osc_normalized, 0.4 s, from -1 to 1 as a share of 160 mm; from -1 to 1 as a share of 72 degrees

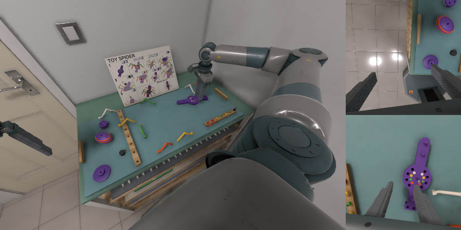R 471 -548 887, 0 0 -100, 92 -40 0, 48. L 476 214 1033, 0 0 -100, 0 -100 0, 128. Base. Head -39 49. Camera 115 -50 1383, 51 -41 -76, -63 -78 0

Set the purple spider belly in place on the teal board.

[0.159, 0.127, 0.061, 0.001, 0.001, -0.007, 0.25, 0.000, 0.000, 0.000, 0.000, 0.000, 0.000, -1.00, 0.000, 0.000, 0.000, 0.000, 0.000]
